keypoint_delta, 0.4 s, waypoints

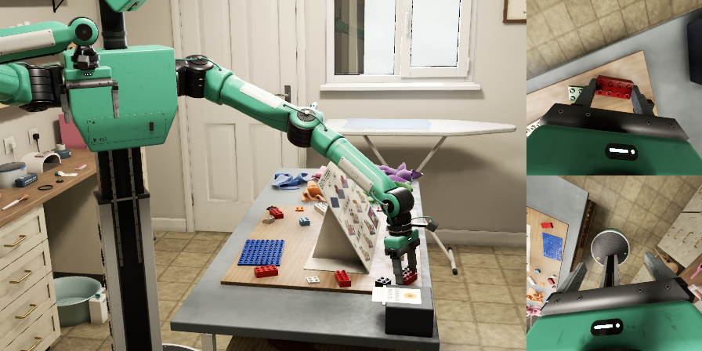R -443 257 1522, 0 100 0, -92 0 -39, 110. L 372 733 1540, 13 99 -12, -68 0 -74, 63. Base. Camera 1604, -1 27 96, 100 3 0

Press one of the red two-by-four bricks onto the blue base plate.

R500500500500500500500500500 L500490500506500507492500492 B500500500
